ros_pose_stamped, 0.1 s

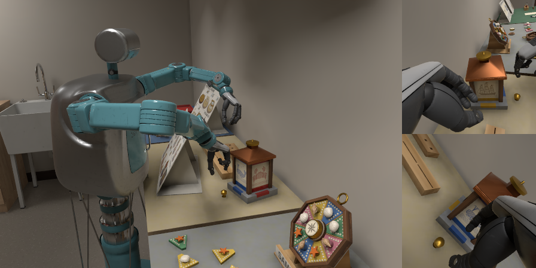R 467 -36 133, 0 0 -100, 75 66 0, 31, tips 15 14 125, 15 77 126, 6 44 75. L 486 223 252, -25 -43 -87, -87 50 0, 15, tips 15 -32 124, 21 -62 125, 4 -62 125. Base. Camera 566 -1136 648, -14 94 -32, 99 14 -4
right_pose: {position: {x: 0.4665, y: -0.0355, z: 0.1334}, orientation: {x: -0.412, y: -0.911, z: -0.001, w: 0.002}}
right_gripper: {position: 0.0308}
right_thumb: {thumb_x: 0.0155, thumb_y: 0.0144, thumb_z: 0.1246}
right_index: {index_x: 0.0155, index_y: 0.0768, index_z: 0.1255}
right_middle: {middle_x: 0.0060, middle_y: 0.0436, middle_z: 0.0745}
left_pose: {position: {x: 0.4862, y: 0.2229, z: 0.2520}, orientation: {x: 0.484, y: -0.837, z: 0.129, w: 0.222}}
left_gripper: {position: 0.0151}
left_thumb: {thumb_x: 0.0153, thumb_y: -0.0319, thumb_z: 0.1242}
left_index: {index_x: 0.0211, index_y: -0.0619, index_z: 0.1251}
left_middle: {middle_x: 0.0039, middle_y: -0.0622, middle_z: 0.1252}
base: {forward: 0.0000, left: 0.0000, turn_left: 0.000}

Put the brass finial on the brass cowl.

right_pose: {position: {x: 0.4746, y: -0.0176, z: 0.0936}, orientation: {x: -0.376, y: -0.926, z: -0.001, w: 0.002}}
right_gripper: {position: 0.0260}
right_thumb: {thumb_x: 0.0154, thumb_y: 0.0162, thumb_z: 0.1246}
right_index: {index_x: 0.0155, index_y: 0.0719, index_z: 0.1250}
right_middle: {middle_x: 0.0060, middle_y: 0.0436, middle_z: 0.0735}
left_pose: {position: {x: 0.4864, y: 0.2233, z: 0.2524}, orientation: {x: 0.483, y: -0.837, z: 0.129, w: 0.222}}
left_gripper: {position: 0.0152}
left_thumb: {thumb_x: 0.0154, thumb_y: -0.0314, thumb_z: 0.1242}
left_index: {index_x: 0.0211, index_y: -0.0619, index_z: 0.1250}
